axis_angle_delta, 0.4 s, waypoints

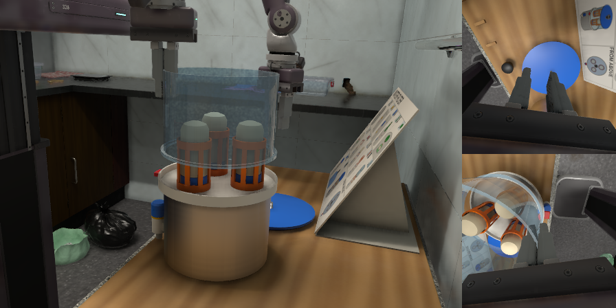R 346 -116 298, 1 0 -100, -97 -25 -1, 6. L 473 196 202, 0 0 -100, 88 -48 0, 27. Base. Camera 636 -704 375, -28 92 -27, 95 30 4

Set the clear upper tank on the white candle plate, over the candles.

right position: 0.0 0.0 -3.2; rotation: 0.24 -0.97 -0.01 0.6; gripper: 0.0
left position: 0.0 0.0 0.1
base: 0.0 0.0 0.0
